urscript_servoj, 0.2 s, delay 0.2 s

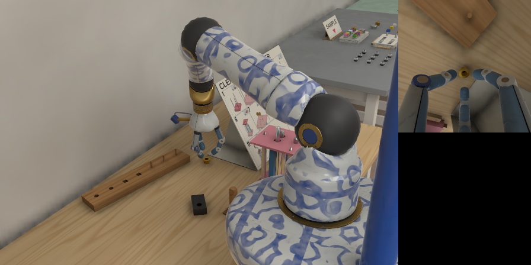R joints 21 70 -35 76 45 45 34, 482 -377 48, 1 -5 -100, -20 -98 5, 34, tips 0 -25 146, 22 13 146, -22 12 146. Torso joints 585. Base. Camera -45 716 785, 39 -78 -48, -90 -42 -5
servoj([0.3586, 1.2134, -0.6040, 1.3293, 0.7832, 0.7913, 0.5922])
rq_move(194)
set_thumb([0.000, -0.025, 0.146])
set_index([0.022, 0.013, 0.146])
set_middle([-0.022, 0.012, 0.146])
set_torso([0.585])
set_base([0.000, 0.000, 0.0000])

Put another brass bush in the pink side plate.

servoj([0.3742, 1.2603, -0.5840, 1.3030, 0.7956, 0.7629, 0.5894])
rq_move(191)
set_thumb([0.000, -0.026, 0.147])
set_index([0.023, 0.013, 0.146])
set_middle([-0.022, 0.013, 0.147])
